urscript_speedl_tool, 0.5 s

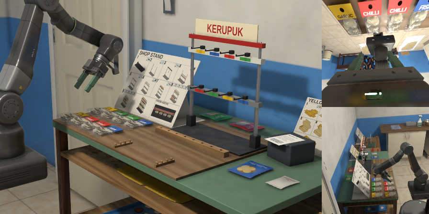R -321 451 2002, -52 74 -42, 63 -1 -78, 74. Base. Camera 617, 0 26 97, 100 -1 0

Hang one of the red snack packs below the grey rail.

speedl(in_tool([0.093, -0.006, 0.100, 0.00, 0.00, 0.00]), a=5)
rq_move(83)
set_base([0.000, 0.000, 0.000])
